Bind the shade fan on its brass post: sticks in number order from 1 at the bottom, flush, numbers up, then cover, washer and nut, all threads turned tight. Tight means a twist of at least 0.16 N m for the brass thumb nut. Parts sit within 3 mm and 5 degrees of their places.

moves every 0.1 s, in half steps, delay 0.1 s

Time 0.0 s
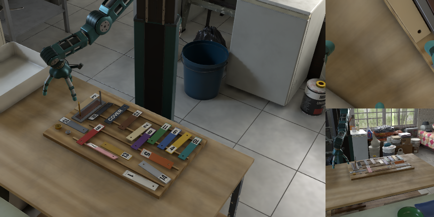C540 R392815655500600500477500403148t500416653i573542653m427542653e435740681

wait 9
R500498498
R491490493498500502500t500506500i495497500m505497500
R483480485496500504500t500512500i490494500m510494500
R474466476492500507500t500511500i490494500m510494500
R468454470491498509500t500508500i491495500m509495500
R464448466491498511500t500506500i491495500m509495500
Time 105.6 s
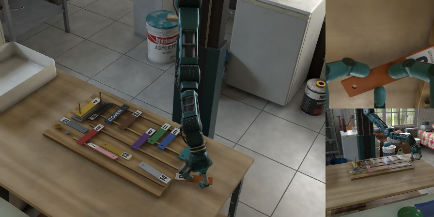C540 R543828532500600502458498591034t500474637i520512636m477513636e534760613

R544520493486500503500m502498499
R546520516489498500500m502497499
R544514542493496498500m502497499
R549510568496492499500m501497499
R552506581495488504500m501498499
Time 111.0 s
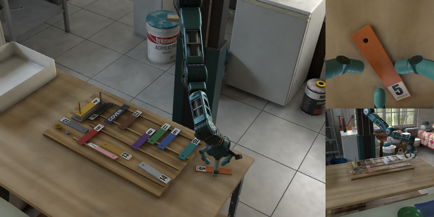C540 R561834555500600500408500460051t500466639i529517639m471517639e539758611

R500510500t500503498i498499498m502499498
R500508500t500505498i496498498m504498498
R500506500m504498498
Ri496498499m503498499
Ri498499500m505497500
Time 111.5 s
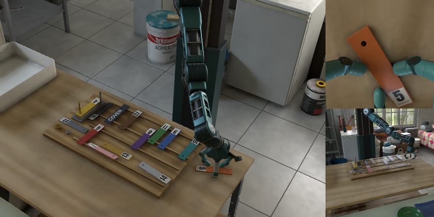C540 R561836555500600500408500460043t500470637i526515637m474515637e539756610

Rt500498501i498499499m502499499
Rt500500501i496497498m504498498
Rm504498497
Ri495497498
hold
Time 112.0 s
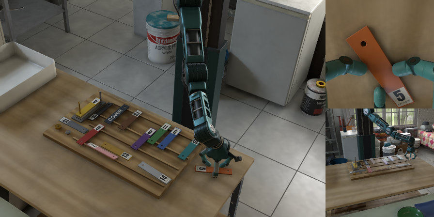C540 R561835555500600500408500460042t500470637i525515636m476514636e539756610

R498498501
R498480501
R494458502t500500499
R482436508
R465422521500504500500
R450412528501522502500
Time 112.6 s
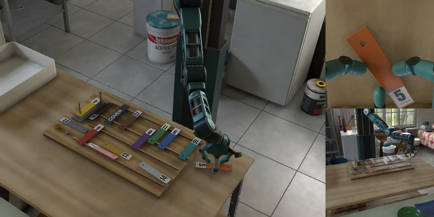C540 R559826556500600500408500460042t500470637i525515636m476514635e536764616

R443408531501546502500
R436412535502568499500
R429424540502580499500
R417446546502578499500
R408470551503570501500
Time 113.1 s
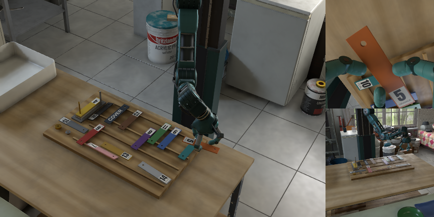C540 R543805565500600499400500509042t500470637i526515637m476514635e528775628

R400488554503560501500
R398496555500552500500
R398500555500548500500
R398500555501546502500
R398500555503546501500
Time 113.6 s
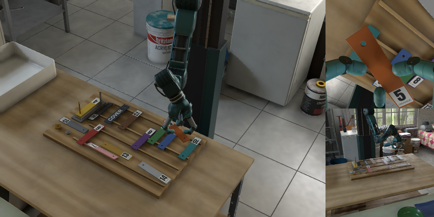C540 R518802579501600499417501555042t500470637i526515637m476514635e518783642

R400500554503544501500
R400500554501542502500
R400500554501540502500
R400500554501536502500
R398500555501534502500
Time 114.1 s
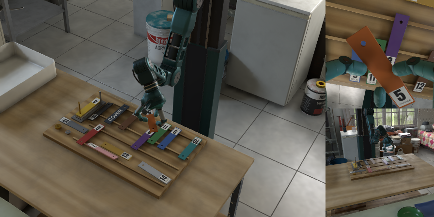C540 R492802593500600500443501582042t500470637i526515637m476514635e511785651

R398500555501530502500
R400500554502528499500
R400500554502524499500
R398500553501522502500
R400500554501520502500
